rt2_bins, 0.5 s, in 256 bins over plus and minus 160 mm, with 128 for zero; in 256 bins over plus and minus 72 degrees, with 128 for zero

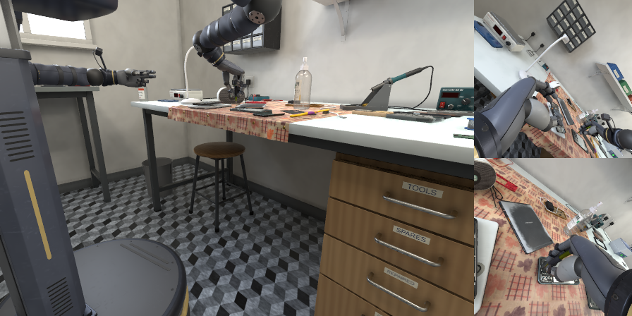R 558 -156 823, 12 -6 -99, 82 -56 13, 4, tips 15 39 124, 24 58 126, 6 57 125, -10 43 57, -22 42 51. L 471 229 904, 29 -96 0, -96 -29 0, 35, tips 15 -22 124, 24 -72 125, 6 -72 125, -10 -40 66, -22 -39 59. Base. Camera -283 -670 856, 82 49 -29, 52 -86 0

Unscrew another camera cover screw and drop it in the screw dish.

0 126 126 127 128 128 164 255 127 125 129 129 130 128 128 129 128 128 128 128 128 128 128 128 128 128 128 128 128 163 128 128 128 128 128 128 128 128 128 128 128 128 128 128 128 128 128 128
